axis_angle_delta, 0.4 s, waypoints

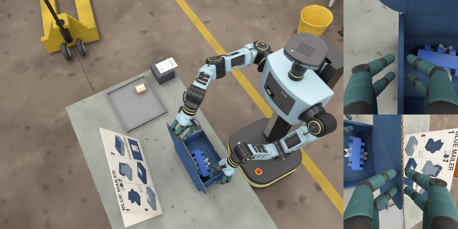R 650 -5 322, 48 21 -85, 87 0 49, 14, tips 19 -15 131, 19 15 131, -19 15 131, -19 -15 131. L 552 171 69, 57 0 -82, 1 -100 0, 19, tips 19 17 131, 19 -18 131, -19 -18 131, -19 18 131. Base. Camera 865 522 1530, -17 -46 -87, -89 45 -7

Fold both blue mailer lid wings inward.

right position: 0.0 0.0 -0.2; rotation: 0.09 0.91 0.40 0.2; gripper: 0.0; thumb: 0.0 0.9 0.0; index: 0.0 -0.6 0.0; middle: 0.0 -0.8 0.0; ring: 0.0 0.6 0.0
left position: 0.2 0.0 -0.3; rotation: 0.06 -0.98 -0.18 0.2; gripper: 0.5; thumb: 0.0 -0.8 0.0; index: 0.0 0.6 0.0; middle: 0.0 0.6 0.0; ring: 0.0 -0.6 0.0
base: 0.0 0.0 0.0
